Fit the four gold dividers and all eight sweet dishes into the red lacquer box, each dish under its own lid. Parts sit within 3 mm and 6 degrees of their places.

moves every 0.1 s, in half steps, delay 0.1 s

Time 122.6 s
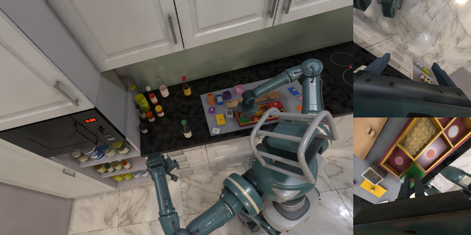C555 R556765407500600500590500455012e627686417 L441733314500600500418500442110e462694244

R500502500500500500514
hold
hold
hold
hold
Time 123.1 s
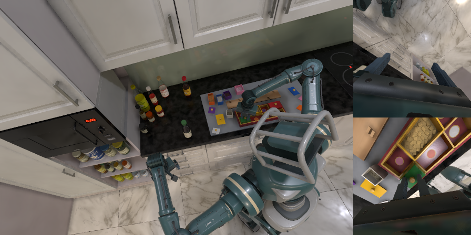C555 R556765407500600500590500455026e627686417 L441733314500600500418500442110e462694244

R500494500
R500486500
R500476500
R502468500
R532472505
R568482512
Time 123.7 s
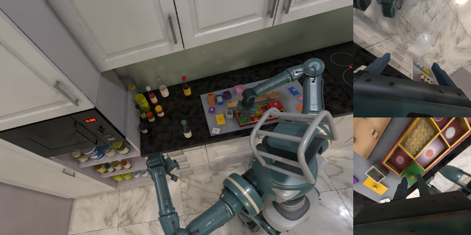C555 R556760407499600500590500455026e628685416 L441733314500600500418500442110e462694244

R580492512
R566496510
R540498505
R516500502
hold
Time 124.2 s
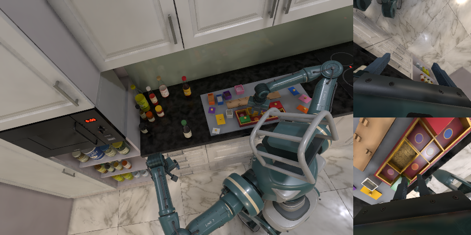C555 R573758409499600500589501455026e647690412 L441733314500600500418500442110e462694244

hold
B500501500
B502504500
B505508499
B508514499
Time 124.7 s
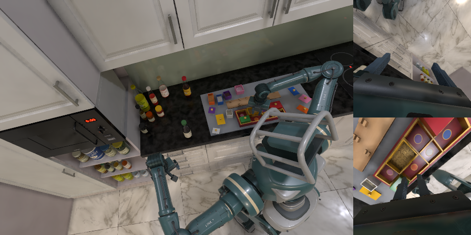C555 R572758409499600500590500455026e646690412 L441733314500600500418500442110e461694244

B511519499
B513524499
B516527498
B518531498
B519533498
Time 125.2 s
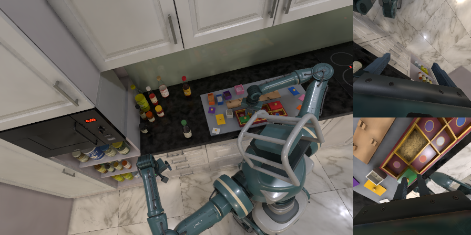C555 R561758408499600500589500455026e635690411 L429733313500600500418500442110e449694243

B520536498
B521537498
B521537498
B521537498
B520536498
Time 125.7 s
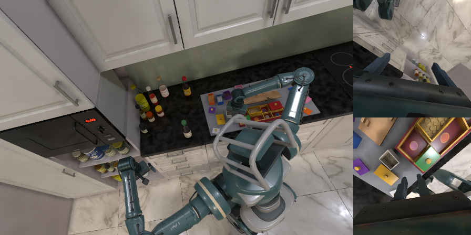C555 R539758406500600500589500454026e613690408 L407733312500600500418500443110e426694242

B520535498
B518532498
B516529498
B514525499
B512521499
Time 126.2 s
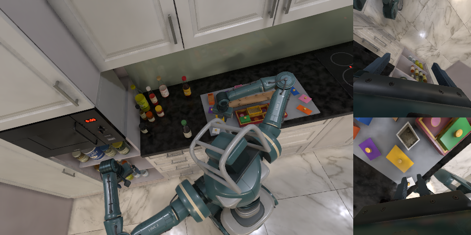C555 R519758404500600500589500454026e594690406 L386733312500600500417500444110e405694241

B510517499
B507512499
B504507500
hold
hold
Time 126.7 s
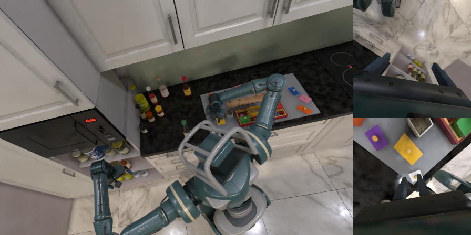C555 R510758404500600500588500453026e584690405 L377733311500600500417500444110e396694240

hold
hold
hold
R509502522500504500488
R517504548500508500500
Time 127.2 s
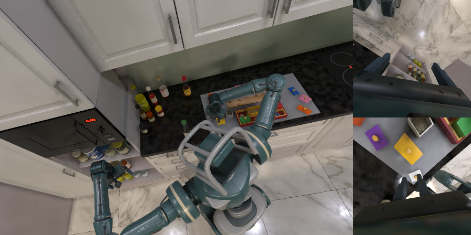C555 R511758404500600500588500453025e585690405 L377733311500600500417500444110e396694240

R526506575500522500500
R533506597500536500500
R537508609500544500500
R539510613502546498500
R539510615502548498500
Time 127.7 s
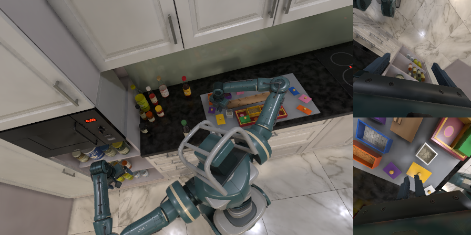C555 R519760427499600499572500430014e590695404 L377733311500600500417500444110e396694240

R539508615502548500500e492514510
R539508615500548500500
R539510613500546500500
R535512609502540500500
R533512597502534500500
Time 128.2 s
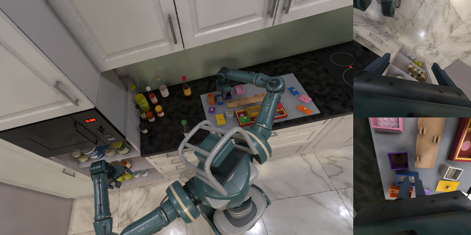C555 R531762457500600499536499407014e587698407 L377733311500600500417500444110e396694240

R522514569502520500500
R513516544
R505510522
R500504508
hold
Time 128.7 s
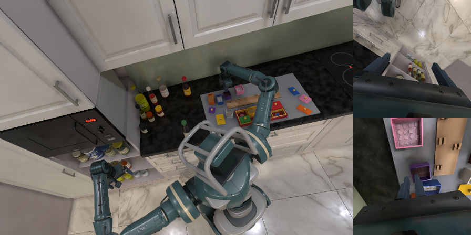C555 R536765471499600500524500403014e580699411 L377733311500600500417500444110e396694240

hold
hold
R500500500500502500500
hold
hold
R502512500
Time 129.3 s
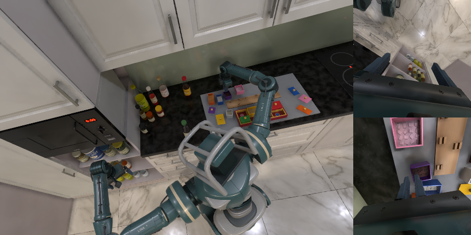C555 R536765471499600500524500403014e580699411 L377733311500600500417500444110e396694240

R504524498500502500500
R504528498e498500502
R502522500500502500486e494494500
R500510500
hold
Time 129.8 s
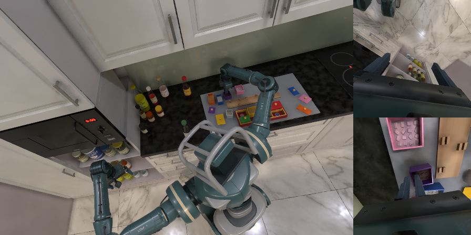C555 R537770471500600500523501403011e580699411 L377733311500600500417500444110e396694240

hold
hold
R500500500e492490500
Re486478498
Re484474496
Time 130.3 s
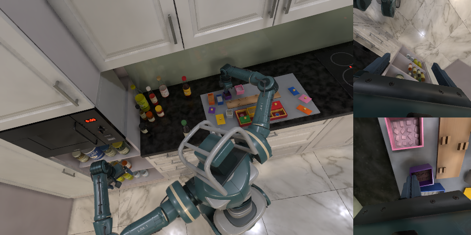C555 R537771471499600500522501403001e579699411 L377733311500600500417500444110e396694240

Re482474497
R500494500e480474497
R502472500e490474492
R506444496
R518414485500502500500
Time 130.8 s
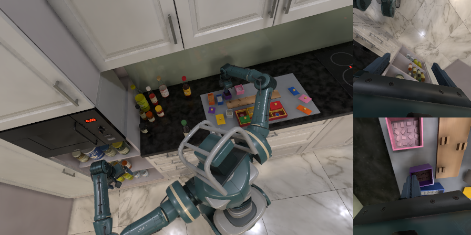C555 R537768471500600501523501403001e575692410 L377733311500600500417500444110e396694240

R537400473500504498500
R563412456498504498500
R586434441498504500500
R594464435498504500500
R594484433498504498500e598532437
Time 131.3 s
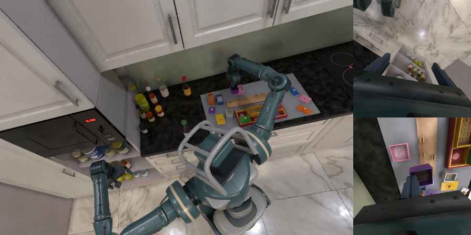C555 R549746462499600501519501402001e591686399 L377733311500600500417500444110e396694240

R586496437498504498500e588544441
R576500444e570538444
R570504448498502498500e550508440
R574510446498504498500e542488427
R580518442e538482419
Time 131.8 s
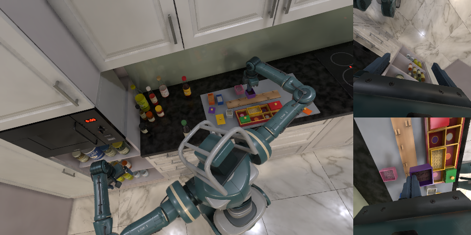C555 R571745445499600500517500401001e612694382 L377733311500600500417500444110e396694240

R580532442498504500500e532484417
R570556448498504500500e522486431
R555572460498504500500
R529566477
R510546492
